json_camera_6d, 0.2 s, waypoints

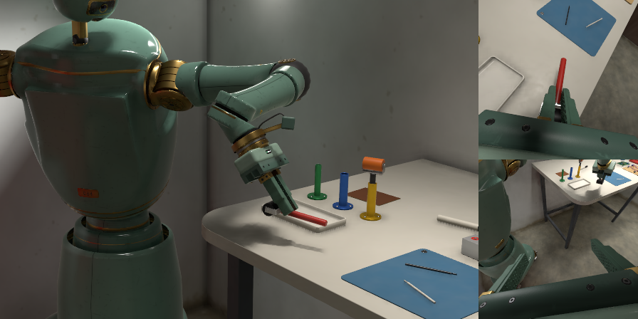R -542 -113 1680, 80 56 20, 22 4 -97, 110. L 91 88 1483, 51 85 -13, -47 15 -87, 11. Camera 561, 1 -96 -27
{"right": {"position": [-0.542, -0.113, 1.680], "rotation": [0.552, -0.829, 0.093, 0.221, 0.038, -0.974], "gripper": 0.110}, "left": {"position": [0.091, 0.088, 1.483], "rotation": [0.718, -0.505, -0.479, -0.475, 0.149, -0.867], "gripper": 0.011}}

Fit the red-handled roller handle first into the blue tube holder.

{"right": {"position": [-0.542, -0.113, 1.680], "rotation": [0.552, -0.829, 0.095, 0.222, 0.036, -0.974], "gripper": 0.110}, "left": {"position": [0.091, 0.085, 1.486], "rotation": [0.761, -0.500, -0.413, -0.429, 0.089, -0.899], "gripper": 0.000}}
